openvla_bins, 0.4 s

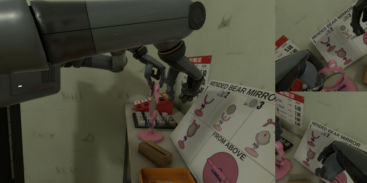R 118 14 474, -14 87 47, 97 2 24, 20, tips 17 29 123, 25 65 125, 6 65 125, -13 40 66. L 71 -21 661, -1 99 16, -99 1 -12, 5, tips 16 -36 122, 24 -58 124, 6 -58 124, -14 -43 56. Base. Camera 309, 7 -98 -17

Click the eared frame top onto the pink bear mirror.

128 128 128 128 128 128 54 128 128 128 128 128 128 128 128 128 128 128 128 127 143 131 128 127 127 0 128 128 128 128 128 128 128 128 128 128 128 128 128 128 128
